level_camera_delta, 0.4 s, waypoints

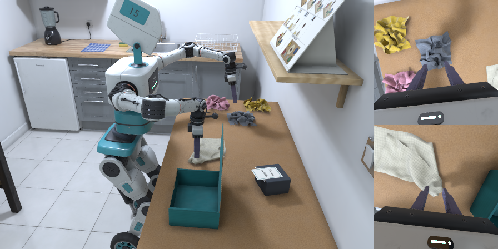R 51 815 1249, -1 100 0, 1 0 -100, 46. L 301 731 1727, 20 98 -2, -11 0 -99, 56. Base. Camera 1673, 0 47 88, 100 0 0

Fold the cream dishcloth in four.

R557436515500453500492 L500500500 B500500500
